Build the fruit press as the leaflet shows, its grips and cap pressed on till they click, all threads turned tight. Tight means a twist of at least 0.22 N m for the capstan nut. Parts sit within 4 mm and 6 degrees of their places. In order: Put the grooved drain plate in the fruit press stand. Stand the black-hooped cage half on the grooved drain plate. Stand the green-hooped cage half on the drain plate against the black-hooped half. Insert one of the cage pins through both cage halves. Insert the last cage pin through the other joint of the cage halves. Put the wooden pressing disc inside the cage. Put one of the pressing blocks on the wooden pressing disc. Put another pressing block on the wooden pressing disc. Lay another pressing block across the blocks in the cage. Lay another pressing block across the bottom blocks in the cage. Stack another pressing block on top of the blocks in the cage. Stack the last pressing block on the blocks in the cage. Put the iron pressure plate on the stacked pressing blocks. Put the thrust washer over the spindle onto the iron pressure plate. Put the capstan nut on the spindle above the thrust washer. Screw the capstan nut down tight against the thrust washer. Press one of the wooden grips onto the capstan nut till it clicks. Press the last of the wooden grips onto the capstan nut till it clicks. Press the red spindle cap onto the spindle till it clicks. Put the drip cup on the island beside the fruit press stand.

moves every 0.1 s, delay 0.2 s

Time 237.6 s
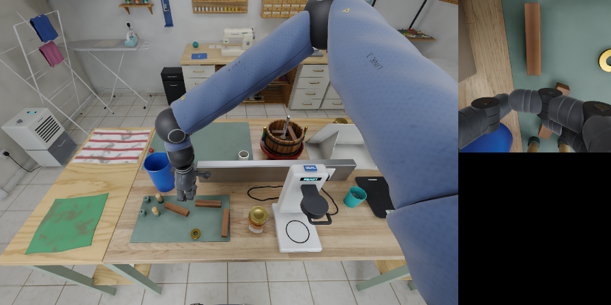C546 R456669353494599511489510401014t500466677i515486656m485518678e548527371 E500546

R488536492e487531503
R496526497e495521502
R499514499500500501500
hold
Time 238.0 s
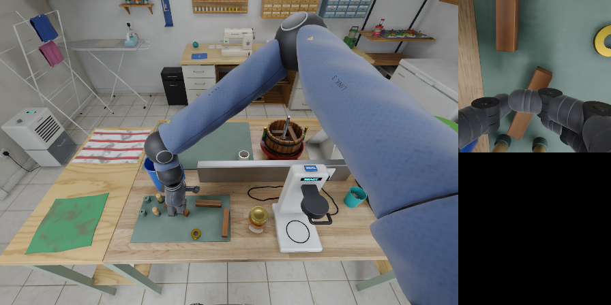C546 R449684348493599509495509400014t500466677i515486656m485518678e539539372 E500546

hold
hold
hold
hold
